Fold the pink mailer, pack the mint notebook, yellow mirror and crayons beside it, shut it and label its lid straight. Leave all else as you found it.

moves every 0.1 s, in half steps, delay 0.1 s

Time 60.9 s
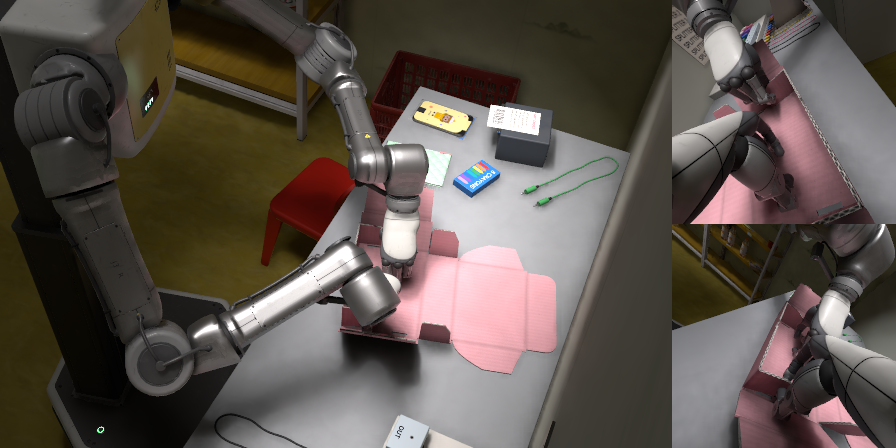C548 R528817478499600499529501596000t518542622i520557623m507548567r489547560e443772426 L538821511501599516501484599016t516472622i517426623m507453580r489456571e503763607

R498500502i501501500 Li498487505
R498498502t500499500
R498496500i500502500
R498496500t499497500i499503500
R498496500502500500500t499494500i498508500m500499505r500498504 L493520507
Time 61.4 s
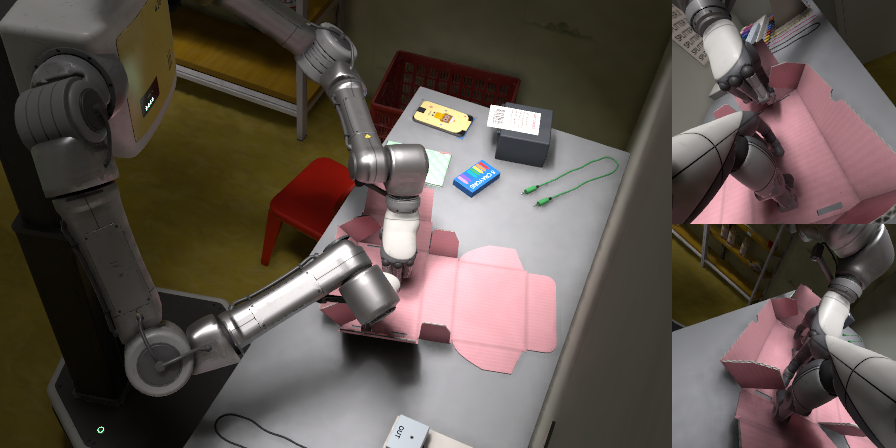C548 R528816478499600499529501596000t518540622i520559623m507548567r489547560e442772426 L538822511501599516501484599016t516472622i517426623m507453580r489456571e503763607

R498494500t499491500i498510500m500498508r500499505
Rt498490500i498512501m500498508r500499506 Li498488505
R498496500t499492500m500500507r500499506
R496490501i499504500
R496458501m500501503r500498504
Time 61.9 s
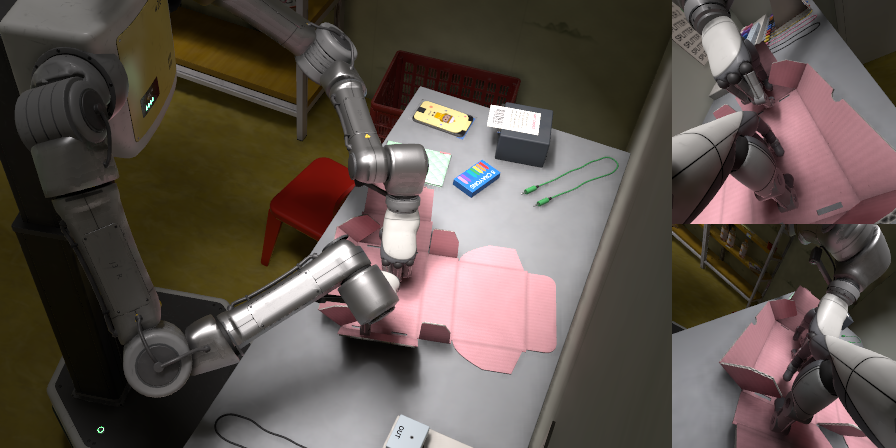C548 R527815478500600500529501596016t516528622i518573624m507547579r489545569e442772426 L538821511501599516501484599016t516472622i517426623m507453580r489456571e503763607

R500426498t500500501
R511416494502500500500t500501500
R527428489504498499500e535474492
R555454478508494501500e556472504
R586478468513490502500e578464517 Li498489505
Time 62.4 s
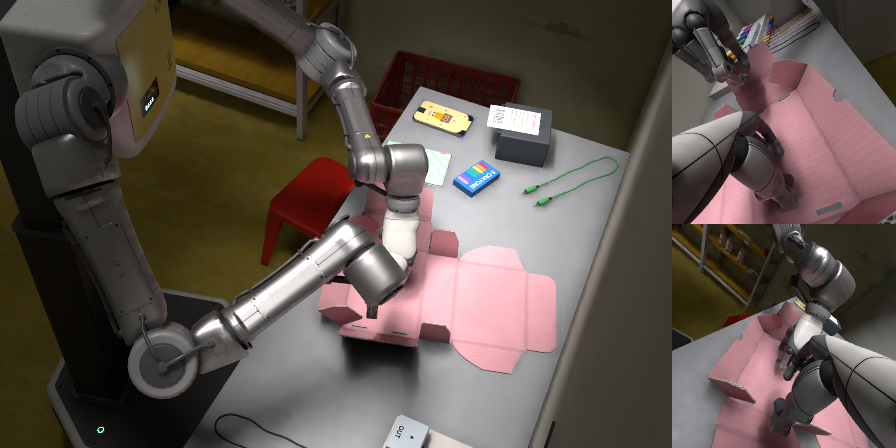C548 R533797475500600502527498596016t516528622i517574623m507547580r489543571e449766422 L538821511501599516501484599016t516472622i517426623m507453580r489456571e503763607

R603494463513490504500
R605500463513490502500
R583518473508492501500 Li498489506
R554534486506496499500
R530530495502498500500
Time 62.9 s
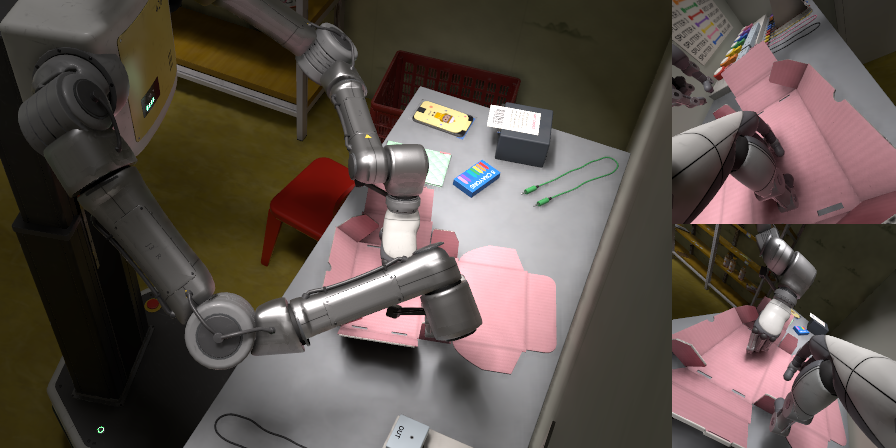C548 R556800468497599513519488597016t516528622i517574623m507547580r489543571e470756430 L538821511501599515501485599016t516472622i517427623m507453580r489456571e503763607

R514516498
Li498488505
hold
hold
hold
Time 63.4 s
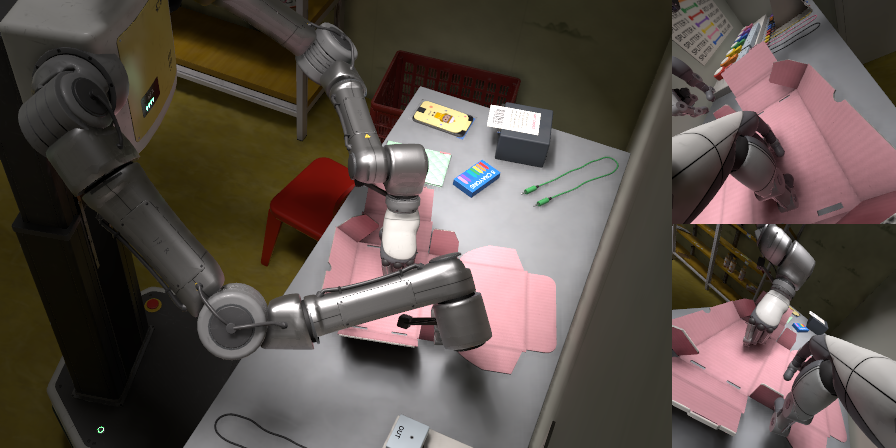C548 R558802467497599513519488597016t516528622i517574623m507547580r489543571e472755432 L538821511501599516501484599016t516472622i517426624m507453580r489456571e503763607

R507514505500496500500
R514530510500492500500
R510544512
R504544509 Li498488505
R499530506
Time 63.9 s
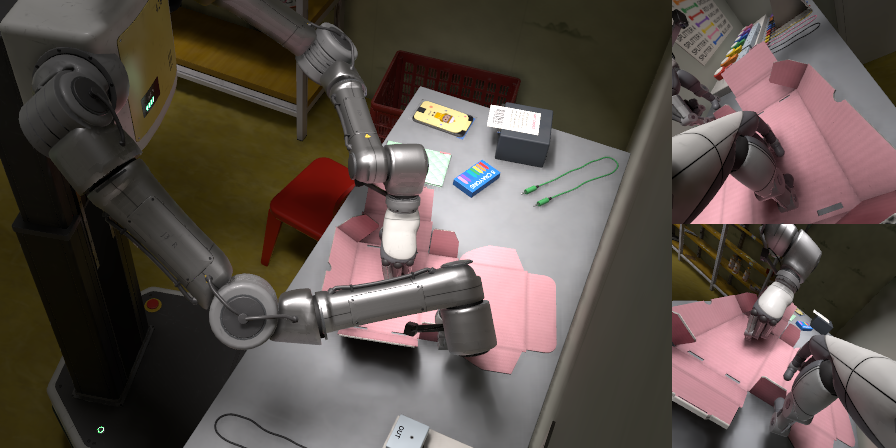C548 R560811469496599513515488598016t516528622i517574623m507547580r489543571e475755437 L538821511501599515501485599016t516472622i517426624m507453580r489456571e503763607

hold
hold
hold
Rt500504500i500497500
Rt501505500i501495500
R498500500502500500500t501505500 Li498488504
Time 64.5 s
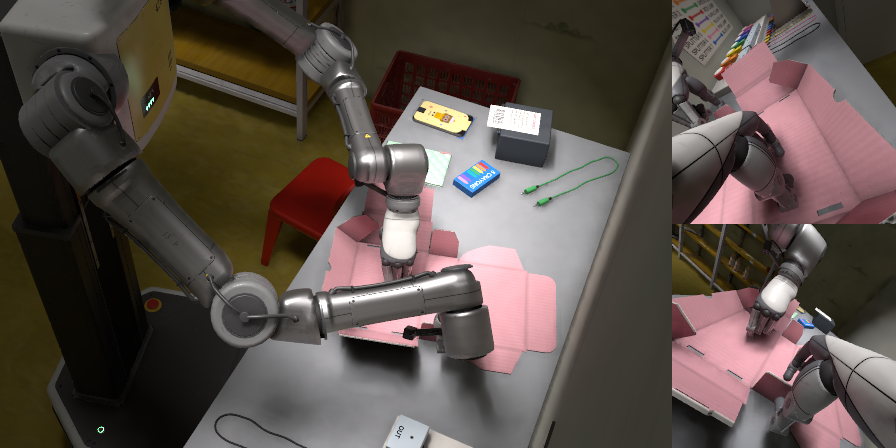C548 R560812469497599513516488598012t516531622i518571624m507547580r489543571e475755438 L538821511501599515501485599016t516472622i517426624m507453580r489456571e503763607

Rt501505500i501495500
Rt501505500i500495500
Rt501505500i500495500
Rt501505500i500495500 Li498488505
Rt501505500i501495500
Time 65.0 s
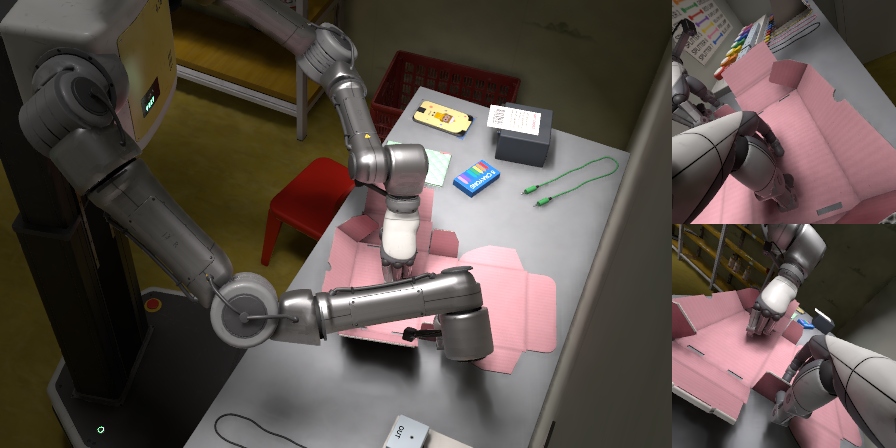C548 R560812469497599514516487598001t518539622i519564624m507547580r489543571e475755438 L538821511501599516501484599016t516472622i517426623m507453580r489456571e503763607

Rt501505500i501495500
R500498502502500500500t501505500i501495500
Rt501505500i500495500
R498498500t500501499i500498499
Rt501504498i501495497m500500499r500501499
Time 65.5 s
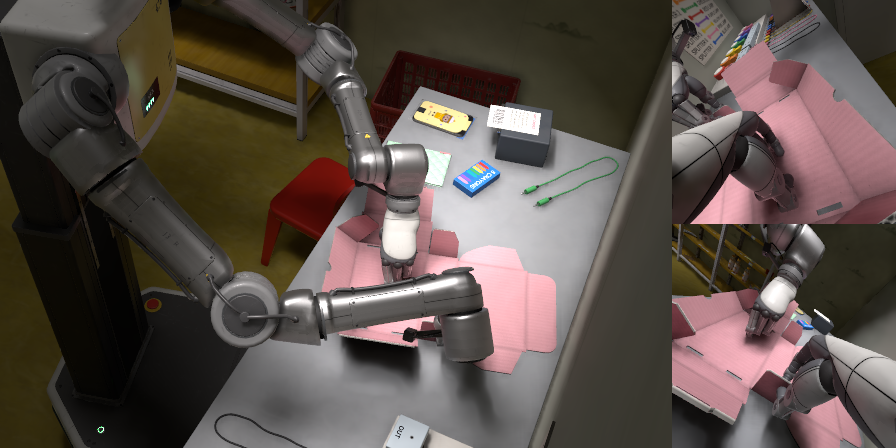C548 R560812469497599515515486598000t518543623i519559625m507547580r489543571e475755438 L538821511501599516501484599016t516472622i517426623m507453580r489456571e503763607

Rt501508496i502492495m500500496r500500497
Rt501510496i502491495r500500497
Rt501510496i501491495m500500497r500500497
Rt501510496m500500497r500500497
Rt501509496m500500497r500500497
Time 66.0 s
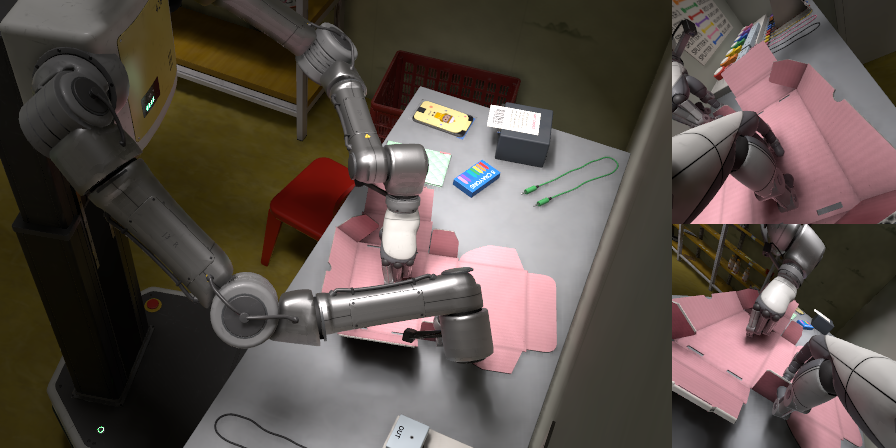C548 R560812469497599515516486598000t519544622i519558623m507547575r489544567e475755438 L538821511501599516501484599016t516472622i517426623m507453580r489456571e503763607

R496496503500500498500t501509496m500500497r500500497
R483488507493498495500t501509496m500500497r500501497
R466482512486496490500
R454482514483498487500t501509496m500500497r500501497 Li498488506
R450488517483502485500t501509496r500501498
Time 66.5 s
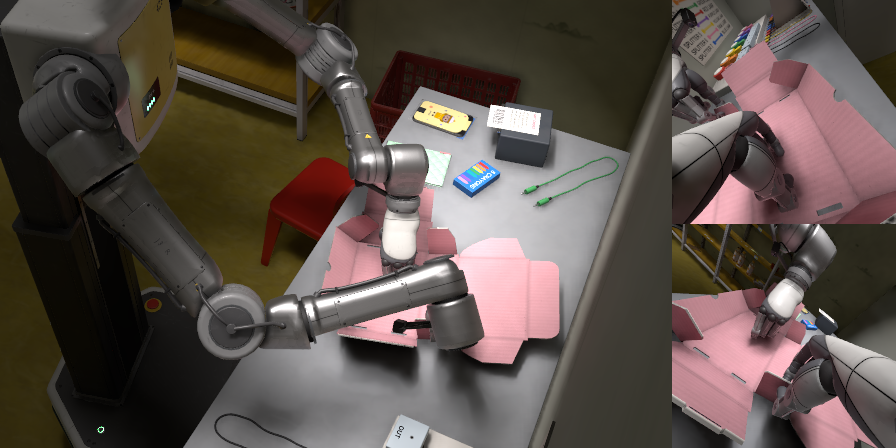C548 R555810471503600506514494599000t519544622i519558624m507547570r489545562e467760432 L537822511500599515502485599016t516472622i518426623m507453580r489456571e503763607

R451494521481508485500t501510496m500501498r500501498
R454502525481516487500
R464508525486518488500
R473510521490518492500t501510496m500501499r500501500
R478512516493518493500t501510496 Li497486505
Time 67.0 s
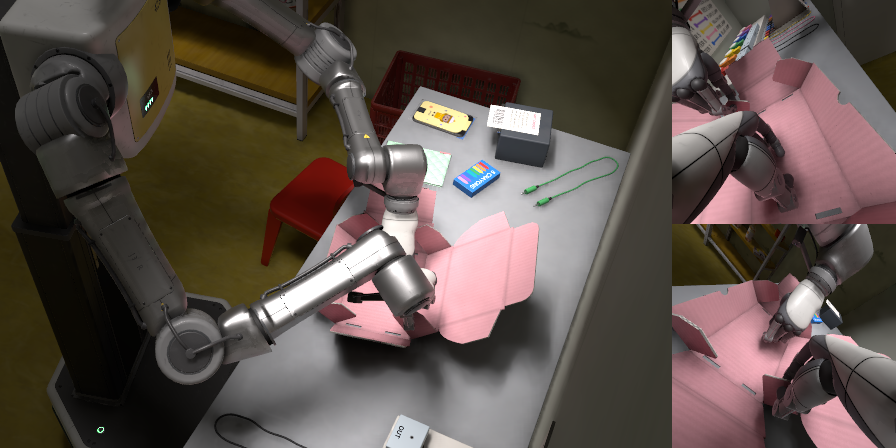C548 R546809474515598490526506596000t518543622i519559624m507548568r489546560e453768428 L537821511500599516502484599016t516472622i518427623m507453580r489456571e503763607

R480516516495520493500t501510496
R483518517497522492500t501510496
R487520517499526494500t501510496 Li497485505
R489520516501528494500t501510496
R489520516503530493500t501510496 Li497485505
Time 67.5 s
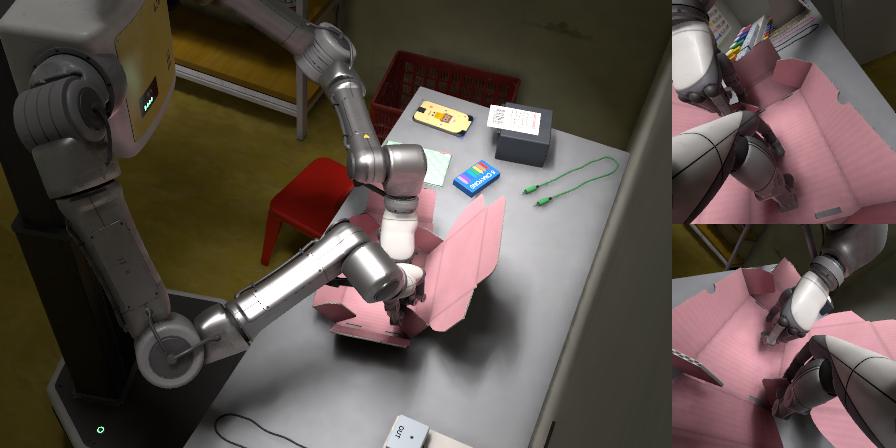C548 R542812477519597484547506588000t518543622i519558623m507549568r489546561e444776432 L537821511500599516502484599016t516472622i518427623m507453580r489456571e503763607

R490522514507528493500t501510497
R494522511511524492500t501510497 Li496485505
R494522511513524492500t501510497
R495520509513522492500t501511496
R497516507509514494500t501511496
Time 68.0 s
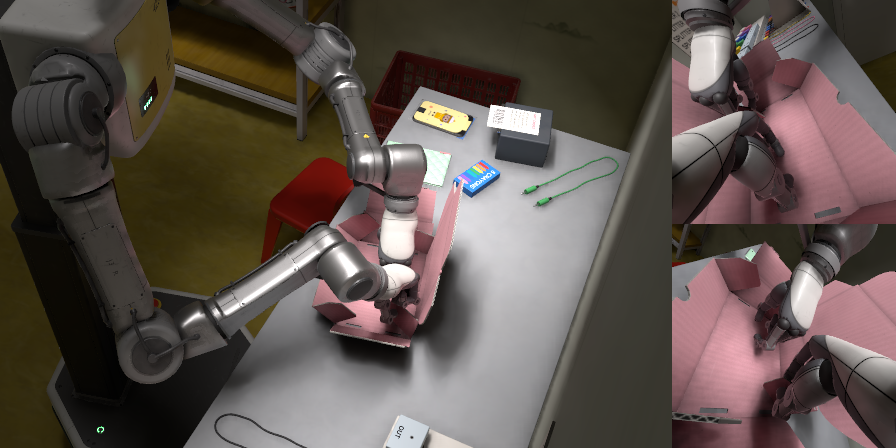C548 R540815480522597488566494575000t518543622i519558623m507549568r489546561e434784440 L537822511500599516502484599016t516472622i517427623m507453580r489456571e503763607

Rt501511496
Rt501511496 Li497485505
Rt501511496
Rt501511496 L500500500500500500500i496484505
Rt501511496
Rt501511496
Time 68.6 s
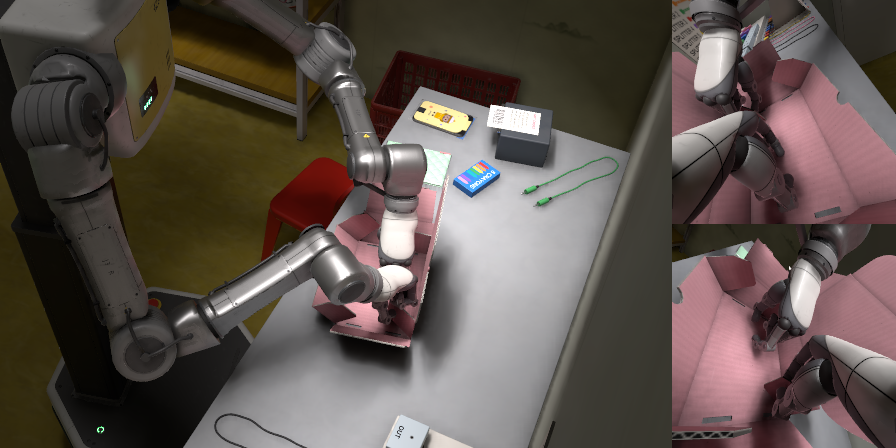C548 R540816481523597489568492573000t518543622i519558623m507549568r489546561e432785441 L537821511500599515502485599018t516472622i517422626m507453580r489456571e503763607

Rt501511496i502491496 Li498490502
Rt501511496 L498498500500500500500
Rt501511496 Li498492501
Rt500511496
Rt501511496 Li499500500
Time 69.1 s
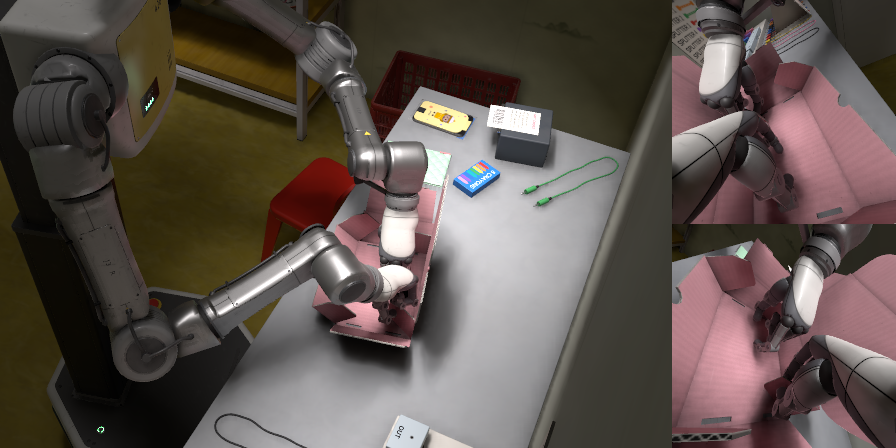C548 R540816481523597489568492573000t518543622i520559624m507549568r489546561e432785441 L537820511500599514502486599021t516472622i516417626m507453580r489456571e503763608

Rt501511496 L498498500500500500500i500501500
Rt501511496 Li500503499
Rt501511496 Li501505498
Rt501511496 Li501507498
Rt501511496 Li501506498
R500512502t501517493i502486492m500499501 Lt499509500i500495499
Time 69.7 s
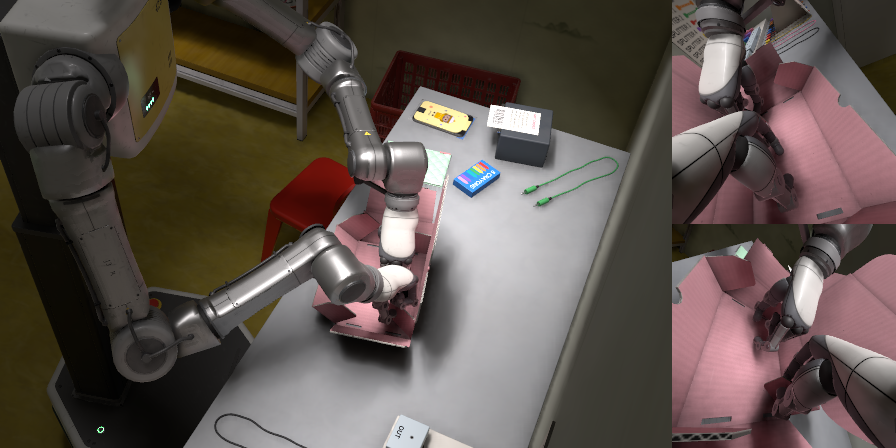C548 R540816481523597489568492573000t518543622i520559624m507549568r489546561e432785441 L537820511500599514502486599017t516472622i517425624m507453580r489456571e503763608

R498520502t503524488i504479486r500500501 Lt498512503i499489502
R498528502t503526486i504478485 L500490502504498499500t497513506i499487506
R500530498t503525487r499500500 L501472506508496499500t497516509i500492508
R499538496t503525488i504478486m500501500r500500499 L501452506t497514508i500491508
R497548496t503525488 L505434503502496500500t498512505i500489505
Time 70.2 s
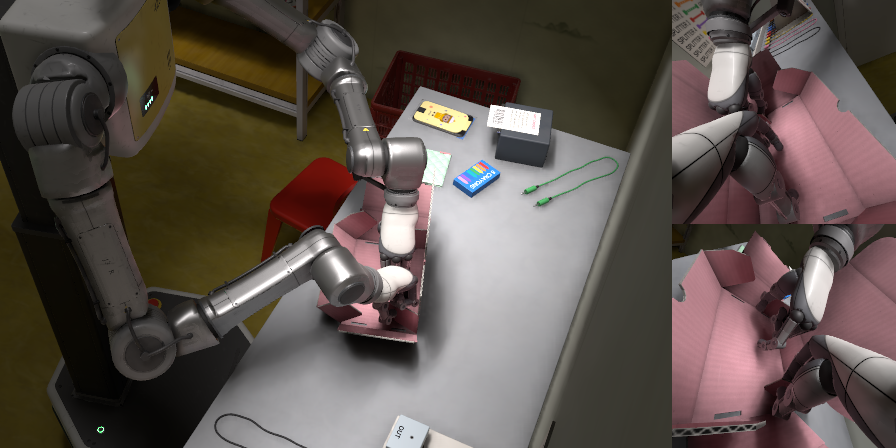C548 R541817482525596489567491573000t519543621i520557622m507549567r489546561e432786442 L537814512501598517500483598047t512494632i516408633m507453580r489456571e505760608

R497552496t503525488 L505426503498494500500t498509502i500489503
Rt503526488m500499501 L506428509494488501500t499505501i500493501
Rt503526488 L506440523490478500500t500502500
Rt503526488 L507458539481466497500
Rt503526488 L507470552475458494500
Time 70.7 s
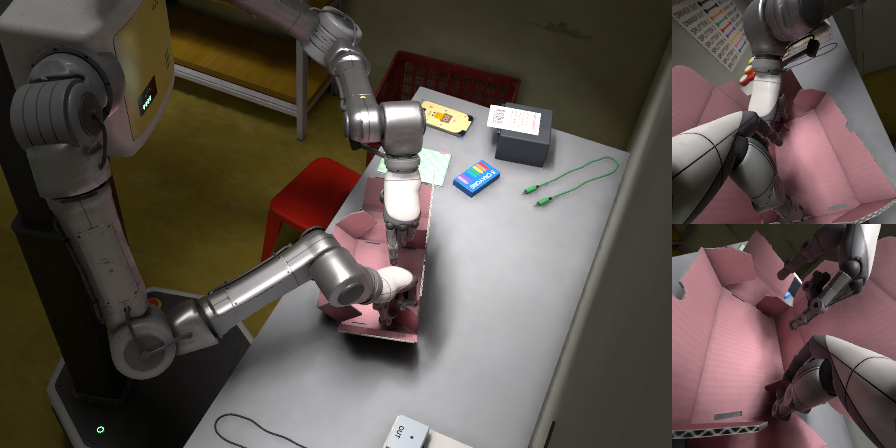C548 R541818482525596489567491573000t518542621i520556622m507550565r489546560e432786442 L538797517500600509484491598060t510501634i516397636m507453580r489456571e504759617

Rt503526488 L506478558473452495500
Rt503526488 L507480560472450493500
Rt503526489 L507482560470450493500
Rt503526489 L506482558470450493500
Rt503526489 L506484558472450493500
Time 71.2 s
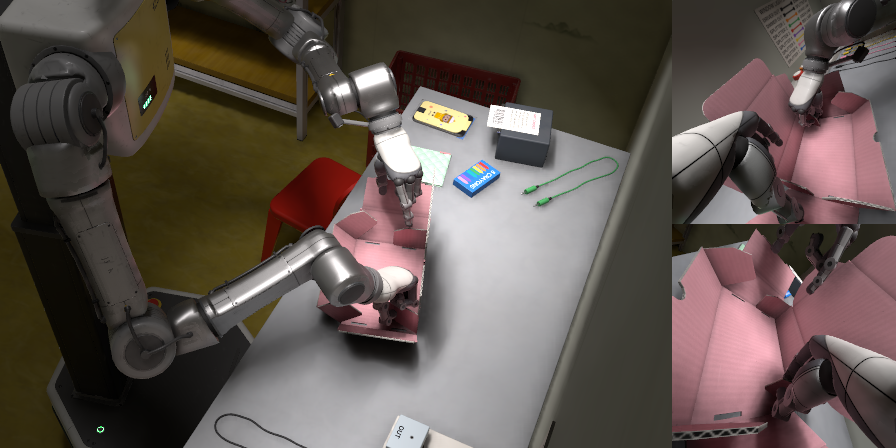C548 R541818482525596489568491573000t518542621i520556622m507550565r489546560e432786442 L539791531508598484443518581060t510501634i516397636m507453580r489456571e483772634

Rt503526488 L513486549476452492500
Rt503526488 L526490534483458495500
Rt503526488 L542496517489466496500
Rt503526488 L554500505495472497500
Rt503526488 L538504507500472498500
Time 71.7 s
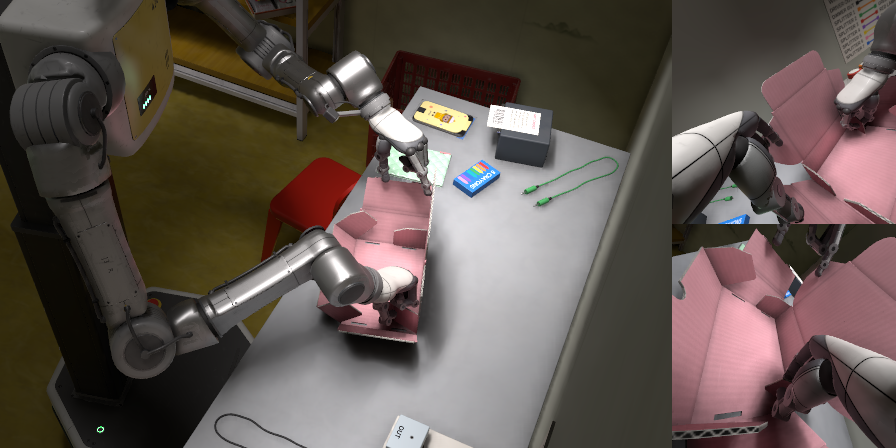C548 R541818482525596489568491573000t518542621i520556622m507550565r489546560e432786442 L547788539519595474421531553060t510501634i516398636m507453580r489456571e470782631

Rt503526488 L489506528500468500500
Rt503526488 L446510548500464500500i499497499
Rt503527488i504480487 L429516555498464500500
Rt503526488 L428524551492462501500
Rt503526488 L431536547487458504500
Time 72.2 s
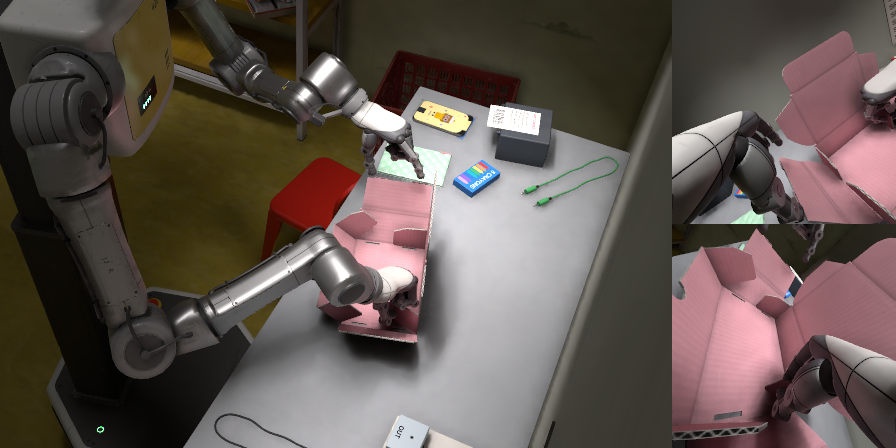C548 R541818482525596489568491573000t518542621i520556622m507550565r489546560e432786442 L536791551527594478409532525061t510501634i516396635m507453580r489456571e448791627

Rt503526488 L434544542483458505500i501501500
Rt503526488 L438548538481460505500
Rt503526488 L448540530485468505500
Rt503526488 L471526517490480502500
Rt503526488 L489514506496490501500
